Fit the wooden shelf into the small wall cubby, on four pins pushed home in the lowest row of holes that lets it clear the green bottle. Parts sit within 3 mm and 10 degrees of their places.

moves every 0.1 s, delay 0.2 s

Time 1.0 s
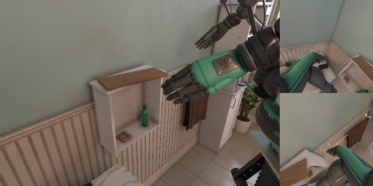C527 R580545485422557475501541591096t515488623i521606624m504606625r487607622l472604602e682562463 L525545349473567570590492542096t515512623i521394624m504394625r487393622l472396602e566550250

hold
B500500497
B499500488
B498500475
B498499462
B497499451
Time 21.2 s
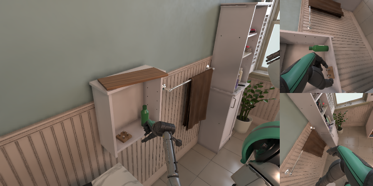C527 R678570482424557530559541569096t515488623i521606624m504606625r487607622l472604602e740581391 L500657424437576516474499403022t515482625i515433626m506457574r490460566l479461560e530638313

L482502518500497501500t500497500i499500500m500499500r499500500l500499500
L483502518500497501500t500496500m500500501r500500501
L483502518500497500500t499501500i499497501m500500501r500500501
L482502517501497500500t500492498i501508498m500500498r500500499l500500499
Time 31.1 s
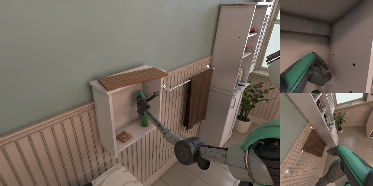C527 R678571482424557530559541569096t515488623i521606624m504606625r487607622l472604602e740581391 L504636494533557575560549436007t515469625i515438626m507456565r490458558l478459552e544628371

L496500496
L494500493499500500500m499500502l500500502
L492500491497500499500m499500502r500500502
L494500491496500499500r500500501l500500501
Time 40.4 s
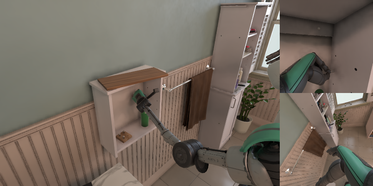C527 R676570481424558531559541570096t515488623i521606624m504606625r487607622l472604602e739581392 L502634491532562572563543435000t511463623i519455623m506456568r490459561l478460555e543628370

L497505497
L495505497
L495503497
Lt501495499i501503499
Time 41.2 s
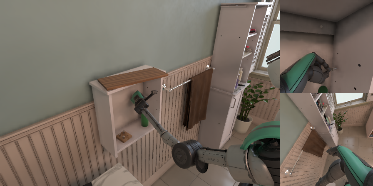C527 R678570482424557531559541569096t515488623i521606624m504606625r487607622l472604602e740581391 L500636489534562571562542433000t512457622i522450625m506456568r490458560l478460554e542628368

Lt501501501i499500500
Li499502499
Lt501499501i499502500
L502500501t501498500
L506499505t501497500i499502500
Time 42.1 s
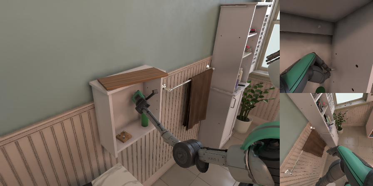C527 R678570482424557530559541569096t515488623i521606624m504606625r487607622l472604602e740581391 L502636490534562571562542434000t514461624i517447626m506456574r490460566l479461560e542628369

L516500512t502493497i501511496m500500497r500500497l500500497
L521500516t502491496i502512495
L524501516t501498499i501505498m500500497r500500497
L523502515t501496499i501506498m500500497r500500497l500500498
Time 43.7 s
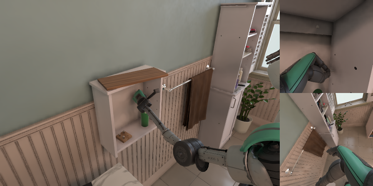C527 R676570481424558531559541570096t515488623i521606624m504606625r487607622l472604602e739581392 L503635492532562572563543435000t514460624i517451625m506455563r490458557l478459551e544627371

hold
hold
L522503515
L522503516
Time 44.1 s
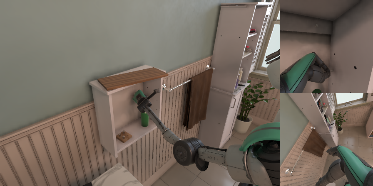C527 R676570481424558531559541570096t515488623i521606624m504606625r487607622l472604602e739581392 L503636493532562572563542435000t514460624i517451625m506455563r490457556l478459551e544627371

L522503516
Lt501491498i501508497m500500501r500500501
Lm500500502r500501502l500500502
Lt502491498m500501503
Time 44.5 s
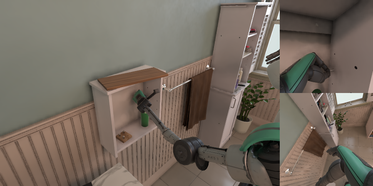C527 R676570481424558531559541570096t515488623i521606624m504606625r487607622l472604602e739581392 L503636493532562572563542435000t514460624i517451625m506455563r490457556l478459551e544626371

Lt502490497i502509497r500501502l500501502
Lm500501502r500501502
L521502514l501501501
L516501507m500500501
L509499500
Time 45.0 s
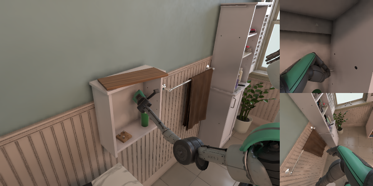C527 R676570481424558531559541570096t515488623i521606624m504606625r487607622l472604602e739581392 L503636493532562572563542435000t514461625i517451625m506456566r490458559l478459553e544626371

L502499495t502490497
L497498491t502489497i502513495m500500499r500500499l500499500
L495498490t502488496i502514494m500499498r500499498l500499499
L494498491t502488496i502516494
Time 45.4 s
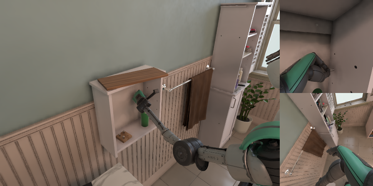C527 R678570482424558531559541569096t515488623i521606624m504606625r487607622l472604602e740581391 L503636493533562571562542434000t514459624i517449626m506456567r490459559l479460554e543628370

L495500494i501512496m500499498r500499498l500499498
L497500498m500500498
L499500500t501497499i497501499m500501500r499500500l501500500
Lt502499500i499499500m500501504r500501504l501502503
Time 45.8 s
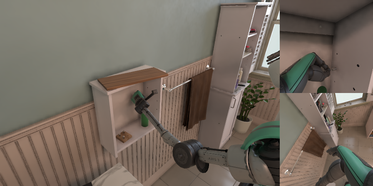C527 R678570482424557531559541569096t515488623i521606624m504606625r487607622l472604602e740581391 L501636489534562571562542433000t514459624i520450625m506455565r490458558l478459552e542628368

Lt502499500m500501507r500502506l501502505
Li500498500m500500507r500502506l500502505
Lm500500505r500501505l500501504
Lm500500504l500500503
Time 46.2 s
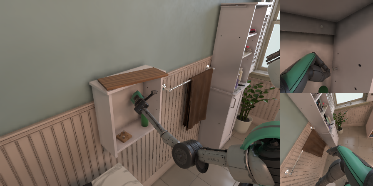C527 R678571482424557530559541569096t515488623i521606624m504606625r487607622l472604602e740581391 L500636489534562570562542433000t514461625i517450625m506456568r490459560l479460554e542628368

hold
L500500500r500500501
hold
hold
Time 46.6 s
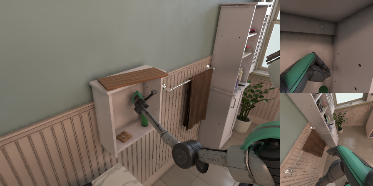C527 R678570482424557530559541569096t515488623i521606624m504606625r487607622l472604602e740581391 L500636489534562571562542433000t514461625i517450625m506457574r490460565l479461559e542628368

hold
hold
Lt501498499
hold
hold
Lt501497499
Li500499500
Lt501496499
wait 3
Lt501497499
hold
hold
Lt501496499i500499500
hold
Lm500500499r500500499
hold
hold
Lt501497499
hold
hold
Lt501496499i500499500
hold
Ll500500499
hold
hold
Lt501497499
Li500498500
hold
Lt501496499i500499500
Lm500500499
Lr500500499
hold
hold
Li500498500
hold
Lt501497499
hold
hold
Lt501496499
hold
L499498498499500502500t501499499i500496501
L497497495497501505500t501507500i499486503m500500501r500500501l501500501
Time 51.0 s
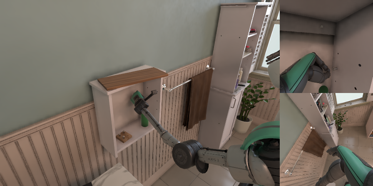C527 R678570482424557530559541569096t515488623i521606624m504606625r487607622l472604602e740581391 L500636489534562571562542433000t514462624i518451625m506456572r490460564l478461558e542628368

L494495490494503509500t501512499i499482501m500500502r500500502e489496492
L492493485491504513500t500512500i497480502e485494489
L489494480489505517500t500507500i498488500l500500501
L488498477487506521500i499497498
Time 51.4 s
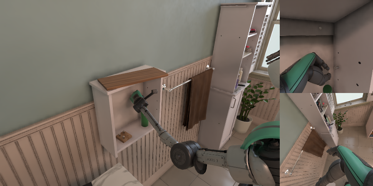C527 R678571482424557530559541569096t515488623i521606624m504606625r487607622l472604602e740581391 L498635486529570566556543429006t515469624i517439627m506457573r490460565l479461559e540628366

L486504475486506522500
L486508474486506522500t500499500
L485513474486507522500i499500500
L485517474486507522500
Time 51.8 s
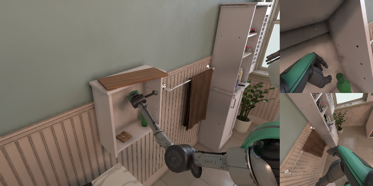C527 R678570482424557530559541569096t515488623i521606624m504606625r487607622l472604602e740581391 L492635475510587549536543417014t514474624i516433625m506456574r490460566l479461560e533626360

L485519473486506522500
L486520473486506522500
L486521473486506522500t501499500
L485524473486506522500
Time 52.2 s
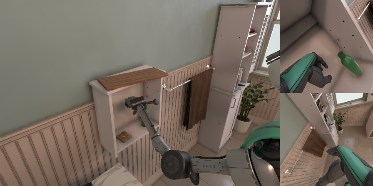C527 R678571482424557530559541569096t515488623i521606624m504606625r487607622l472604602e740581391 L484643463483594531515533407013t514473624i515432626m506456574r490460566l479461560e529626353

L485525472486507522500
L485526472487507521500
L487526475488505519500
L489524479489504517500
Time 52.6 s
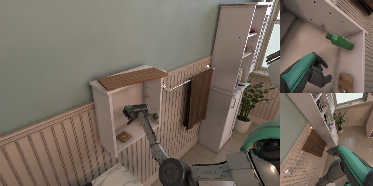C527 R678571482424557530559541569096t515488623i521606624m504606625r487607622l472604602e740581391 L477653450455588515497515401012t515472624i515432626m506456574r490460566l479461560e526628344

L491520484492504513500
L494516489495503508500
L497510495497501504500
L499506499
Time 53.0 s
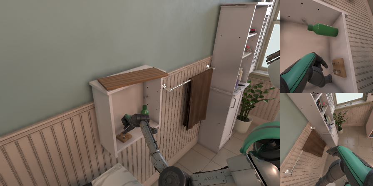C527 R678570482424557530559541569096t515488623i521606624m504606625r487607622l472604602e740581391 L472662442437577507489500401012t515472624i515432626m506456574r490460566l479461560e525630337

L500503500
hold
hold
hold
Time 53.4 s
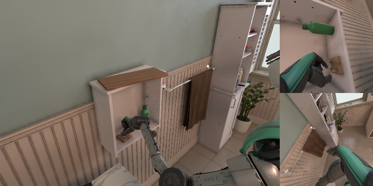C527 R678571482424557530559541569096t515488623i521606624m504606625r487607622l472604602e740581391 L471664441435576506489498401012t515472624i515432626m506456574r490460566l479461560e525630336

hold
L499503500501501500500t500501500
L499508499502501500500t501495499i501506498m500500499r500500499l500500499
L499512499t500499500i500502500m500500501r500500501l501500500
L499513500t500495499i500505499m499500500r500500499
L500512500t501488496i502512496m500500498r500500498l500500498
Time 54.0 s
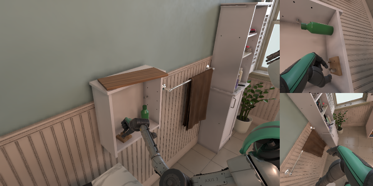C527 R678571482424557530559541569096t515488623i521606624m504606625r487607622l472604602e740581391 L471667441436576507488499401009t515470624i516435625m506457574r490460566l479461559e526631335

L501509500t500501501i500499501m500499500r499500500l499500500
Lt500499500i500501500m501500500r499500500l499500500
L500502500t501494498i501506498m500500498r500499498l500500498
Lt500503501i499497501m500500501r500500501l501500501
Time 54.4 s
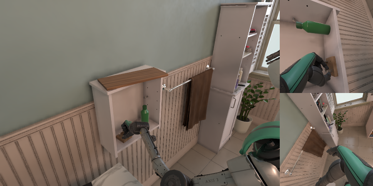C527 R678570482424557530559541569096t515488623i521606624m504606625r487607622l472604602e740581391 L471671441435576508488499401003t515466623i516439625m506456573r490460565l478461559e527633335

hold
Lt499507502r500500502
Lt499503501
Lt500501500i500501499
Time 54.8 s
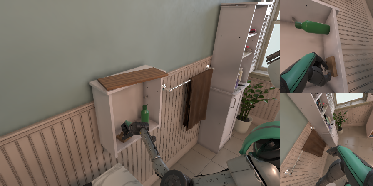C527 R678570482424557530559541569096t515488623i521606624m504606625r487607622l472604602e740581391 L471671441436576508488499401007t515469624i515436626m506456574r490460566l479461559e527633336

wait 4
Lt500495500i500503500
hold
Li500503500
Lt500496500i500504500
Lt500496500
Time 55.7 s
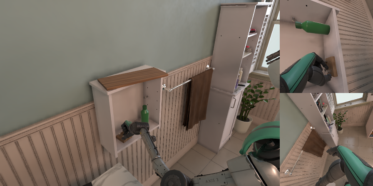C527 R678570482424557530559541569096t515488623i521606624m504606625r487607622l472604602e740581391 L471671441435576508488500401005t515467624i515438625m506456574r490460566l479461560e527633336

Lt500496500i501504500
Lt500497499i500502499
Lt501494498i501506498m500500497r500500497l500500497
L500500500
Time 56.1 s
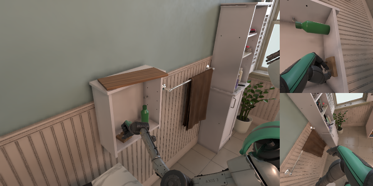C527 R678570482424557530559541569096t515488623i521606624m504606625r487607622l472604602e740581391 L471671441435576508488500401001t515465625i516441626m506456574r490460566l479461560e527633336

Lt500492498i501508498m500500497r500500497l501500497
Lm500500497r500500497l501499498
Li501507498m500500497l501499498
Lt501493498m500500497r500500497l500500498
